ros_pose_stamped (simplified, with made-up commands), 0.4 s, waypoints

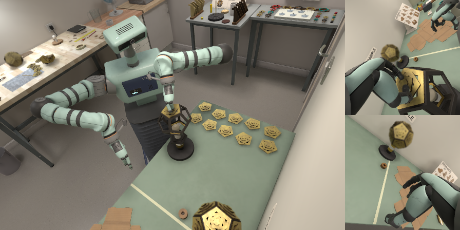R 535 -147 213, 0 1 -100, 98 20 0, 47, tips 13 -1 103, 13 80 103, 5 37 63. L 427 102 327, 0 -1 -100, -99 15 0, 8, tips 14 -25 91, 15 -52 91, 5 -38 53. Base. Camera 1026 39 927, -68 7 -73, 27 95 -16
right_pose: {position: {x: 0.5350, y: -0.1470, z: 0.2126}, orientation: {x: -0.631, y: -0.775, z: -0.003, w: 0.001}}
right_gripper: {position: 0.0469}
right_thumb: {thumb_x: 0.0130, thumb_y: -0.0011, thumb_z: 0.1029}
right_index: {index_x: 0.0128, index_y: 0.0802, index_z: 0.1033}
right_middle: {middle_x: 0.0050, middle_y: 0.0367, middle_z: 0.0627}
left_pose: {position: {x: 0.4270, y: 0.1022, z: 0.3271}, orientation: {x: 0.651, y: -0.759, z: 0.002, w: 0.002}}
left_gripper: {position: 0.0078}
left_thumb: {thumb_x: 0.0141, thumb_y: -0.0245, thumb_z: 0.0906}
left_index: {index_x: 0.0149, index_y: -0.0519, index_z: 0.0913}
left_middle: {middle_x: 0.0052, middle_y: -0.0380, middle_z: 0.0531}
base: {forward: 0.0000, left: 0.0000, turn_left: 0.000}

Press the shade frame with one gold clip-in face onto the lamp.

right_pose: {position: {x: 0.5352, y: -0.1467, z: 0.2126}, orientation: {x: -0.631, y: -0.776, z: -0.003, w: 0.001}}
right_gripper: {position: 0.0473}
right_thumb: {thumb_x: 0.0122, thumb_y: -0.0015, thumb_z: 0.1030}
right_index: {index_x: 0.0129, index_y: 0.0803, index_z: 0.1032}
right_middle: {middle_x: 0.0050, middle_y: 0.0366, middle_z: 0.0629}
left_pose: {position: {x: 0.4271, y: 0.1030, z: 0.2814}, orientation: {x: 0.651, y: -0.759, z: 0.002, w: 0.003}}
left_gripper: {position: 0.0000}
left_thumb: {thumb_x: 0.0145, thumb_y: -0.0301, thumb_z: 0.0884}
left_index: {index_x: 0.0159, index_y: -0.0460, index_z: 0.0885}
left_middle: {middle_x: 0.0052, middle_y: -0.0378, middle_z: 0.0539}
